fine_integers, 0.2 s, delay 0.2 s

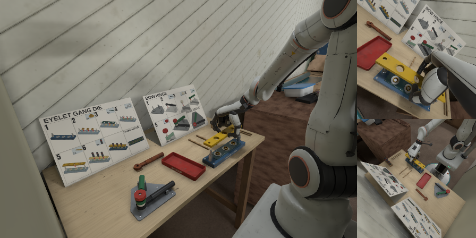R 464 -236 110, 1 1 -100, 100 1 1, 22, tips 23 37 155, 24 97 156, 9 64 89, -14 61 79, -31 59 72. Base. Camera 52 484 546, 66 -64 -39, -71 -71 -2
46421,-23593,11012,22078,22253,219,2193,2323,3698,15492,2442,9650,15623,923,6392,8856,-1414,6090,7934,-3097,5896,7242,0,0,0

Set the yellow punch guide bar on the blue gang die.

45749,-25174,9084,22481,21806,-38,679,2525,4800,15091,2597,8605,15251,925,6395,8848,-1450,6054,7955,-3024,5852,7311,-2,1,-1
